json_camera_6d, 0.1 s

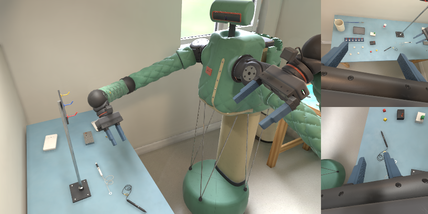R -184 148 1025, 47 88 -7, -68 30 -67, 40. L 227 7 585, -74 65 18, -24 -51 83, 110. Camera 1668, -1 -87 -50
{"right": {"position": [-0.184, 0.148, 1.025], "rotation": [0.571, -0.362, -0.737, -0.676, 0.303, -0.672], "gripper": 0.040}, "left": {"position": [0.227, 0.007, 0.585], "rotation": [-0.629, -0.569, -0.530, -0.238, -0.508, 0.828], "gripper": 0.110}}

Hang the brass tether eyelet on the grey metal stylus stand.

{"right": {"position": [-0.170, 0.201, 1.017], "rotation": [0.602, -0.369, -0.708, -0.623, 0.338, -0.705], "gripper": 0.040}, "left": {"position": [0.227, 0.007, 0.585], "rotation": [-0.629, -0.570, -0.529, -0.237, -0.507, 0.828], "gripper": 0.110}}
